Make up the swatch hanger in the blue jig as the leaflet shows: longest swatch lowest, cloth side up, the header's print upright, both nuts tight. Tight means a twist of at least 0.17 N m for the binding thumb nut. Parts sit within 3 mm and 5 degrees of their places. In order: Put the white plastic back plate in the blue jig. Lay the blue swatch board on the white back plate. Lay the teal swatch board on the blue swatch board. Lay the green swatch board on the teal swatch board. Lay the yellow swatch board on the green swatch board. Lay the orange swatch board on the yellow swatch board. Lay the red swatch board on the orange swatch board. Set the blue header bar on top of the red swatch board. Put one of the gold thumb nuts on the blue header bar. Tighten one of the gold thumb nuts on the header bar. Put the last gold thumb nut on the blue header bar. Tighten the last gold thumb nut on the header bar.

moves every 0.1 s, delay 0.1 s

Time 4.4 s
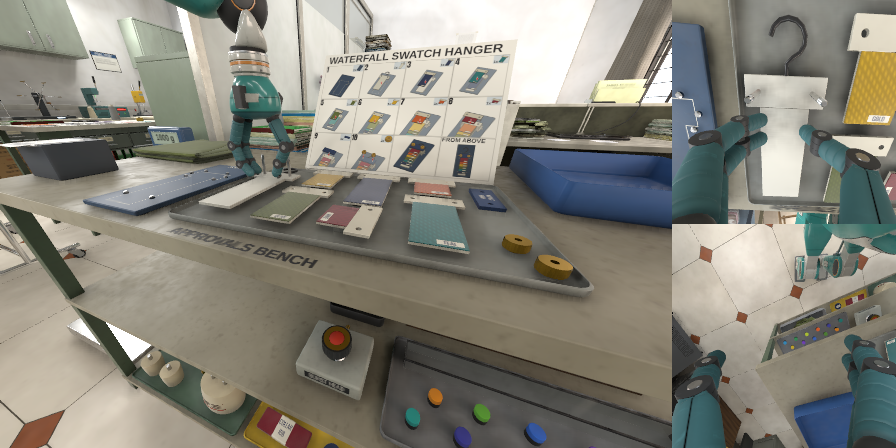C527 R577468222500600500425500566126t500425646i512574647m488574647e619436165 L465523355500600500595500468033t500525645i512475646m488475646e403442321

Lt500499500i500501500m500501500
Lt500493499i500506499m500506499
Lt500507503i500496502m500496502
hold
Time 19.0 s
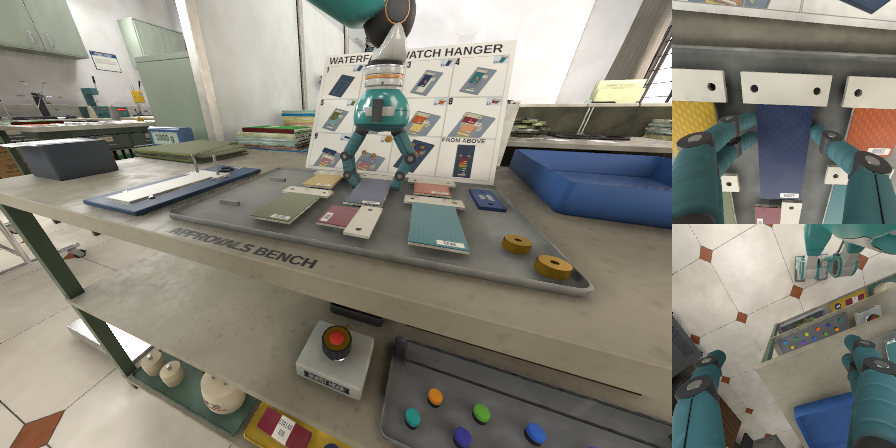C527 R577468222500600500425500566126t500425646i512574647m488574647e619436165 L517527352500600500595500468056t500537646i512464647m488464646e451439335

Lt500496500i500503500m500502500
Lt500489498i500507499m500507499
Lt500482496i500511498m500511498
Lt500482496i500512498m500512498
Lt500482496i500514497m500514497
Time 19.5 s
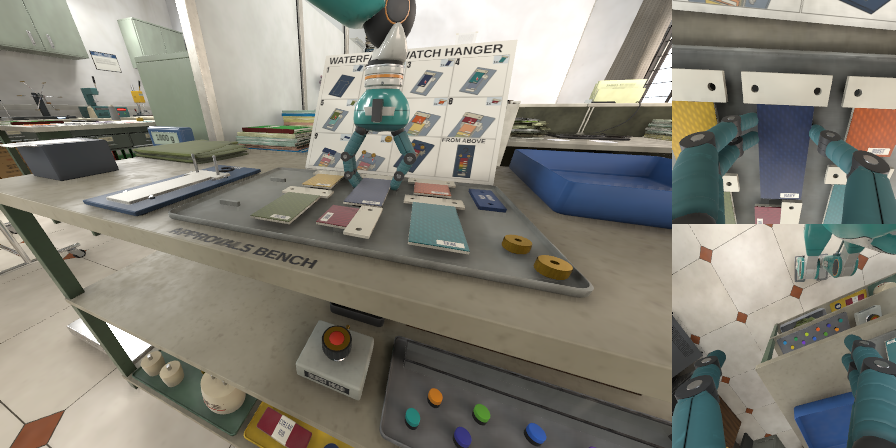C527 R577468222500600500425500566126t500425646i512574647m488574647e619436165 L517527352500600500595500468054t500536646i512465647m488465647e451439335

hold
hold
L500488500e493500500
L498474500e489493498
L488464501e480487496
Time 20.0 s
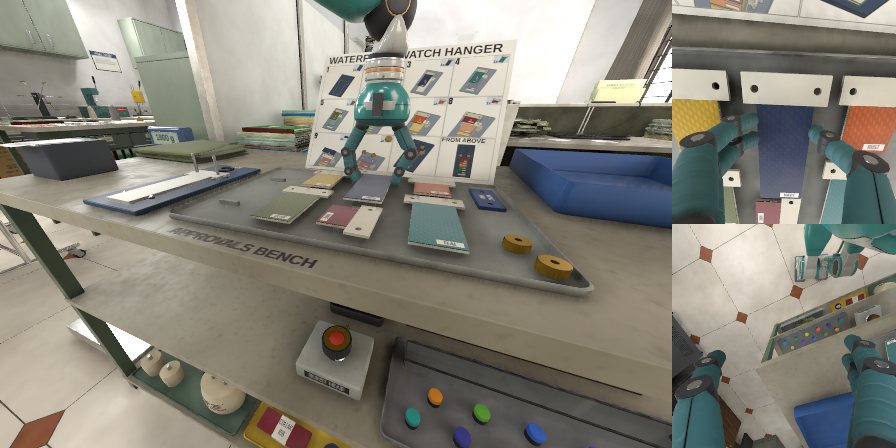C527 R577468222500600500425500566126t500425646i512574647m488574647e619436165 L517524352500600500595500468053t500535645i512465646m488466646e451439335

L477463502e471487495
L462476503e459495495
L450491503499501500500
L444500504
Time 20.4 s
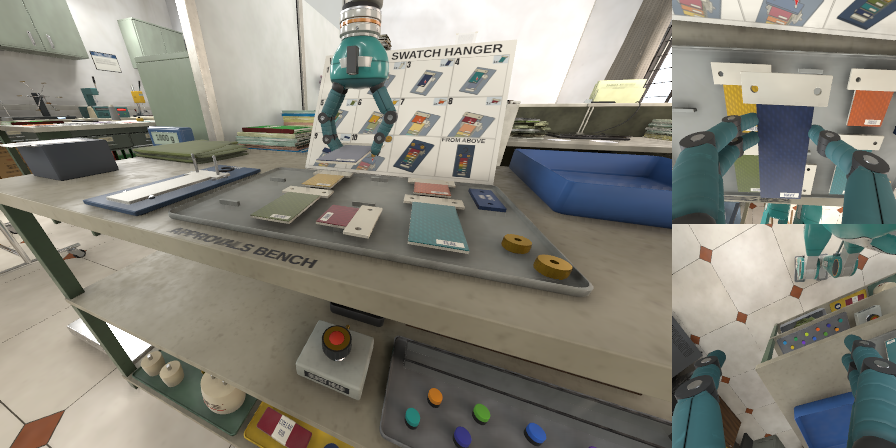C527 R577468222499600500425499566126t500425646i512574647m488574647e619436165 L505511353500600500595500468053t500535645i512465646m488466646e438435333

L444502504
L445501504
L444501504500501501500
L444501504
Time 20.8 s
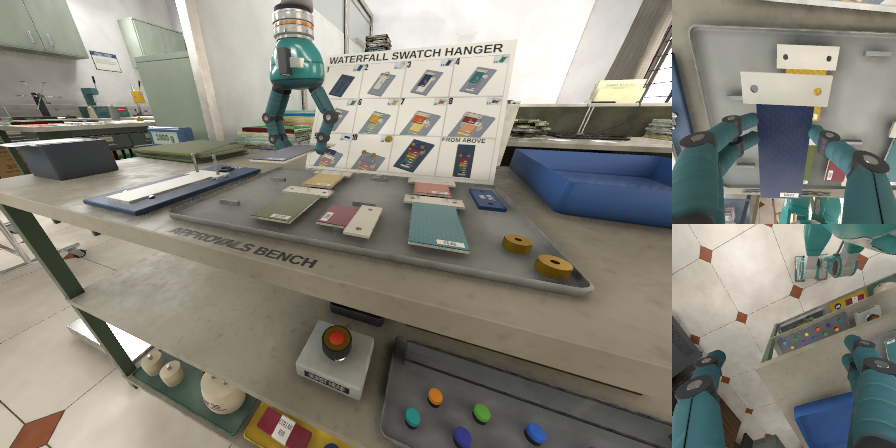C527 R577468222499600500425499566126t500425646i512574647m488574647e619436165 L480512354501600500594499467053t500535645i512465646m488466646e416438327

L445501504
L445501504500500500500e460513473
L444501504500501500500
L444501503
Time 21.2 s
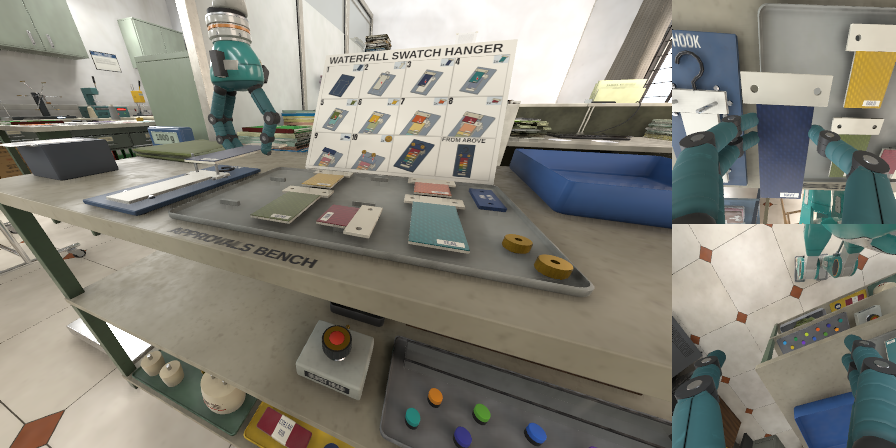C527 R577468222499600500425500566126t500425646i512574647m488574647e619436165 L456512355501600500594499466053t500535645i512465646m488466646e396444316

L445501504
L448501504
L452501504e481506475
L463503503500501500500
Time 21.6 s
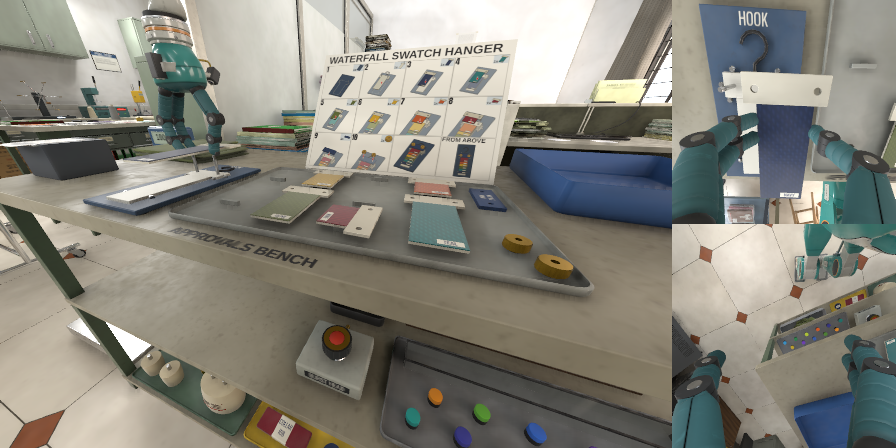C527 R577467222500600500425500566126t500425646i512574647m488574647e619436165 L435513356501600500594499465053t500535645i512465646m488466646e383450303

L475503502
L489502501
L497501500500500501500
hold
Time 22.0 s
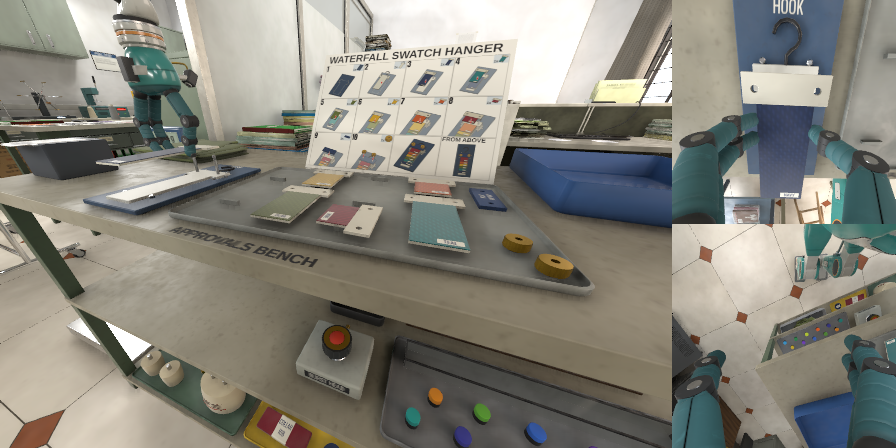C527 R577467222500600500425500566126t500425646i512574647m488574647e619436165 L424514357501600500593499464053t500535645i512465646m488466646e379451297

hold
L501503503
L502506505500499500500
L502507504
